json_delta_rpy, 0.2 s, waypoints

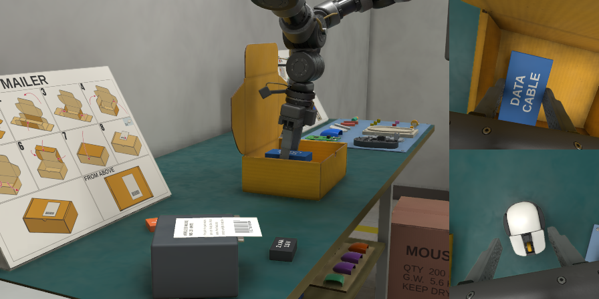R 601 -394 128, 24 8 -97, 33 -94 0, 70. L 476 -8 92, 17 0 -98, -3 -100 0, 55. Base. Camera 86 1289 379, 39 -90 -20, -92 -39 -1

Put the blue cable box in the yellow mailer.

{"right": {"position": {"x": 0.0, "y": -0.3, "z": 1.0}, "rotation": {"roll": -0.1, "pitch": 0.0, "yaw": -0.1}}, "left": {"position": {"x": 3.5, "y": -0.4, "z": -61.6}, "rotation": {"roll": -0.2, "pitch": 0.0, "yaw": 0.6}, "grip": 0.48}}
